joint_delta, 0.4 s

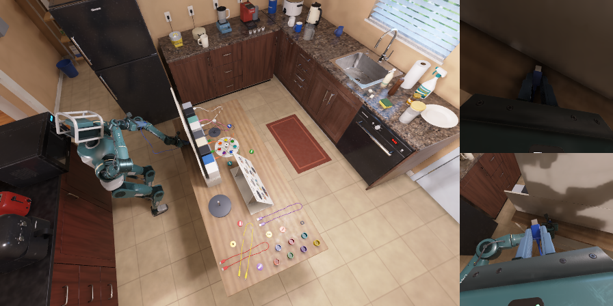R joints 143 39 -92 121 97 -75 69, 395 -65 452, 71 25 -66, 32 -95 0, 17. L joints 78 -6 -106 56 44 -63 89, 625 -59 16, 66 6 -75, 10 -99 1, 17. Torso joints 385. Base. Camera 493 -1251 1508, 23 49 -84, 84 -53 -8

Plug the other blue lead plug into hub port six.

R498507494508486500504483 L573551540644530405516483 B500500500
